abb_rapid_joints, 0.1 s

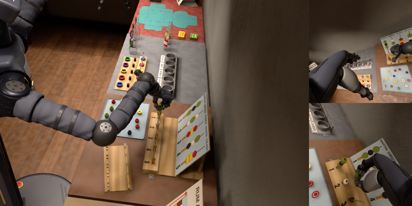R joints 71 31 -68 82 50 -69 36, 673 -131 1030, 0 0 -100, 98 22 0, 12, tips 14 31 124, 24 59 125, 6 57 125, -10 43 56, -22 42 51. L joints 139 21 -88 80 100 -98 60, 491 54 1453, 0 0 -100, -100 0 0, 96, tips 15 12 123, 21 -106 124, 4 -106 125, -13 -107 122, -28 -104 102. Torso joints 771. Base. Camera 195 -1145 1977, 31 71 -64, 94 -33 9
T_ROB_R: MoveAbsJ [70.6,30.8,-67.6,82.2,50.4,-68.5,36.4], vmax, fine, tool0;
T_ROB_R: g_MoveTo 12.2;
T_ROB_R: Set_thumb [14.4,31.0,124.0];
T_ROB_R: Set_index [23.8,59.0,125.4];
T_ROB_R: Set_middle [6.0,57.4,124.8];
T_ROB_R: Set_ring [-9.9,42.6,55.9];
T_ROB_R: Set_little [-22.0,41.8,50.6];
T_ROB_L: MoveAbsJ [138.8,21.0,-88.2,80.1,99.9,-97.7,60.0], vmax, fine, tool0;
T_ROB_L: g_MoveTo 96.0;
T_ROB_L: Set_thumb [15.0,12.0,123.1];
T_ROB_L: Set_index [21.1,-105.7,124.2];
T_ROB_L: Set_middle [4.0,-106.2,125.3];
T_ROB_L: Set_ring [-12.5,-106.9,121.5];
T_ROB_L: Set_little [-28.1,-104.4,102.2];
Set_torso [771.4];
Set_base [0.0,0.0,0.0];

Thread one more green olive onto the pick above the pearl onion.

T_ROB_R: MoveAbsJ [69.5,31.2,-67.8,82.2,49.8,-67.5,36.4], vmax, fine, tool0;
T_ROB_R: g_MoveTo 0.2;
T_ROB_R: Set_thumb [16.4,44.4,120.0];
T_ROB_R: Set_index [22.6,50.5,122.3];
T_ROB_R: Set_middle [6.3,51.6,121.9];
T_ROB_R: Set_ring [-10.0,42.7,55.7];
T_ROB_R: Set_little [-21.3,41.0,51.2];
Set_base [-0.1,0.0,0.0];
